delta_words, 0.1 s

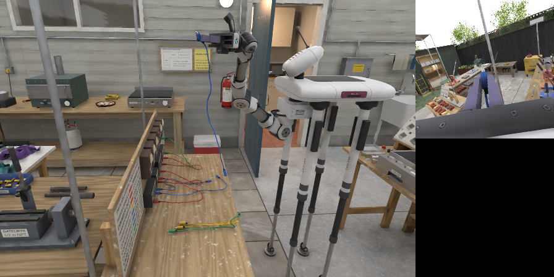R -18 8 918, -77 -8 -63, -64 3 77, 13. Base. Camera 889, 0 37 93, 100 -1 0

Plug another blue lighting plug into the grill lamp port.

R right 8 down 1 near 52 tipnear 1 ccw 7 tipleft 2 close 13 B500500500
